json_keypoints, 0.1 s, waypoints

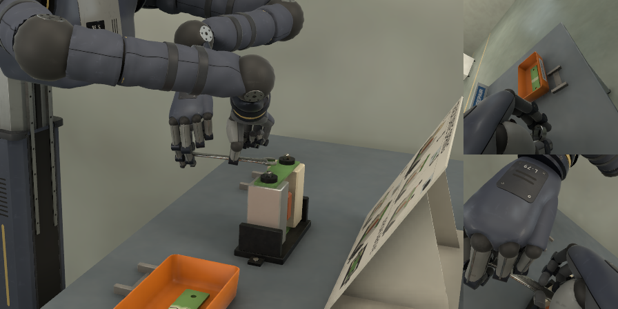R 489 -85 148, -14 4 -99, -37 92 9, 2, tips 18 34 106, 19 58 108, 7 44 65, -10 41 58, -22 41 52. L 411 -118 149, 13 5 -99, -37 93 0, 7, tips 15 -35 124, 24 -58 126, 6 -57 125, -10 -40 66, -22 -39 59. Base. Camera 1103 -1195 585, -46 83 -32, 87 50 3
{"right": {"points": [505.6, -90.1, 266.7, 493.0, -95.2, 147.0, 484.8, -74.8, 149.0], "thumb": [17.8, 33.9, 106.0], "index": [18.7, 57.7, 108.0], "middle": [6.6, 44.2, 64.9], "ring": [-9.7, 41.4, 58.1], "little": [-21.5, 40.7, 52.4]}, "left": {"points": [395.1, -124.7, 268.1, 405.8, -105.7, 149.3, 415.8, -130.8, 149.2], "thumb": [15.1, -35.5, 124.4], "index": [23.8, -57.9, 125.5], "middle": [6.3, -57.2, 125.3], "ring": [-9.8, -40.3, 65.8], "little": [-21.6, -39.0, 59.2]}, "base": [0.0, 0.0, 0.000]}

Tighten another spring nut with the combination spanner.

{"right": {"points": [502.6, -140.5, 270.6, 489.6, -145.5, 151.0, 482.2, -127.0, 152.7], "thumb": [17.7, 35.8, 104.7], "index": [18.5, 54.6, 106.3], "middle": [6.6, 44.1, 64.7], "ring": [-9.8, 41.5, 57.8], "little": [-21.1, 40.2, 53.0]}, "left": {"points": [393.0, -174.9, 270.4, 403.4, -157.2, 151.4, 413.0, -181.2, 151.5], "thumb": [14.8, -36.3, 124.5], "index": [23.8, -58.4, 125.9], "middle": [6.2, -58.4, 125.1], "ring": [-9.8, -40.4, 65.7], "little": [-21.4, -39.1, 59.6]}}
